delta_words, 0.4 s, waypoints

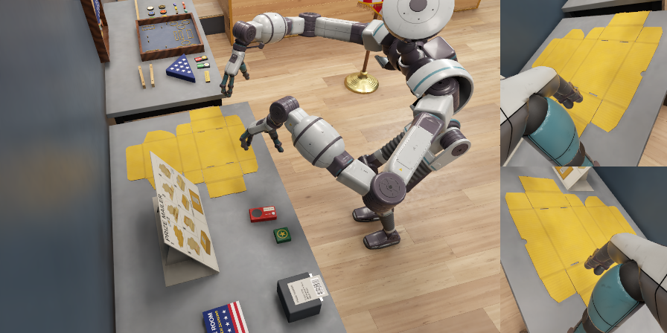R -83 1131 1617, 9 99 10, -64 14 -75, 119, tips 21 -14 152, 30 130 154, 6 130 155. L 32 1131 1186, 13 99 -2, 93 -13 -34, 119, tips 21 14 152, 30 -130 154, 6 -130 154. Base. Camera 1303, -1 72 69, 100 2 0

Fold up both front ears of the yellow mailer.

R up 1t500500500i500500500m500500500 L left 7 up 2 away 3 tipnear 1t500500500i500500500 B500500500
